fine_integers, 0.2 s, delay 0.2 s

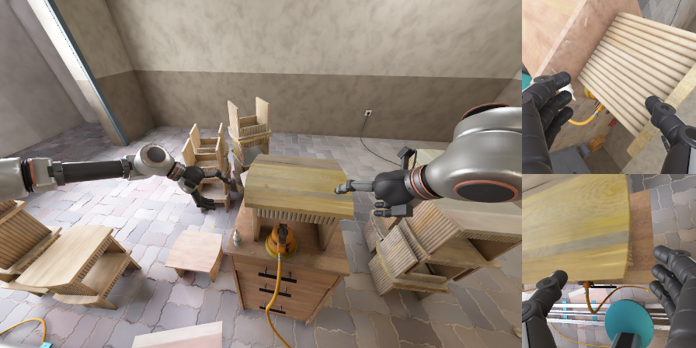R 480 -206 1144, 52 24 -82, -3 -95 -30, 98, tips 0 -58 145, 23 57 146, 0 57 146, -23 57 146. L 560 220 1029, 22 -68 -70, 49 -55 68, 85, tips 0 52 145, 23 -51 147, 0 -51 147, -23 -51 147. Base. Camera 134 11 1476, 77 10 -63, 13 -99 0
48008,-20625,114417,-27427,1656,-7687,9804,0,-5845,14502,2303,5703,14641,0,5730,14634,-2303,5681,14638,55973,21976,102891,22411,7138,10,8550,0,5228,14517,2303,-5056,14687,0,-5092,14678,-2303,-5096,14655,0,0,0

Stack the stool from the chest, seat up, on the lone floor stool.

55483,-26792,111408,-25630,1846,-5969,9829,0,-5861,14501,2303,5691,14647,0,5776,14615,-2303,5660,14724,58826,19762,106029,24005,3751,3128,8578,0,5236,14507,2303,-5091,14685,0,-5126,14676,-2303,-5129,14654,0,4,0
